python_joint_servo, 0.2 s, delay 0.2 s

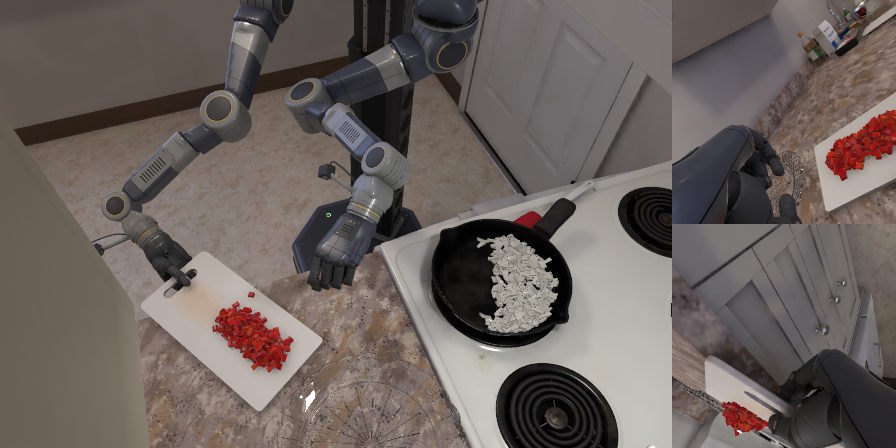R joints -4 64 89 26 -10 -89 66, 672 -85 912, 26 93 26, 7 25 -97, 6, tips 15 36 125, 21 56 127, 4 57 126, -13 56 122, -28 57 110. L joints -47 69 81 103 -17 -68 -65, 610 213 1032, 44 1 -90, -89 11 -44, 11, tips 17 -27 105, 18 -63 106, 6 -43 72, -10 -40 64, -21 -39 58. Torso joints 589. Camera 1016 470 1829, -53 -30 -79, -46 89 -3
right.servo_j([-0.075, 1.121, 1.545, 0.455, -0.180, -1.557, 1.156])
right.gripper.move(0.006)
right.move_thumb(0.015, 0.036, 0.125)
right.move_index(0.021, 0.056, 0.127)
right.move_middle(0.004, 0.057, 0.126)
right.move_ring(-0.013, 0.056, 0.122)
right.move_little(-0.028, 0.057, 0.110)
left.servo_j([-0.815, 1.196, 1.422, 1.805, -0.298, -1.178, -1.142])
left.gripper.move(0.011)
left.move_thumb(0.017, -0.027, 0.105)
left.move_index(0.018, -0.063, 0.106)
left.move_middle(0.006, -0.043, 0.072)
left.move_ring(-0.010, -0.040, 0.064)
left.move_little(-0.021, -0.039, 0.058)
torso.move(0.589)

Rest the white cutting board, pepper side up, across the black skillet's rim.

right.servo_j([-0.078, 1.122, 1.545, 0.460, -0.178, -1.560, 1.156])
right.gripper.move(0.000)
right.move_thumb(0.019, 0.065, 0.111)
right.move_index(0.019, 0.036, 0.118)
right.move_middle(0.005, 0.046, 0.121)
right.move_ring(-0.012, 0.048, 0.120)
right.move_little(-0.027, 0.050, 0.110)
left.servo_j([-0.706, 1.185, 1.449, 1.967, -0.289, -1.276, -1.179])
left.gripper.move(0.016)
left.move_thumb(0.017, -0.025, 0.106)
left.move_index(0.017, -0.069, 0.107)
left.move_middle(0.006, -0.044, 0.074)
left.move_ring(-0.010, -0.040, 0.066)
left.move_little(-0.021, -0.039, 0.060)
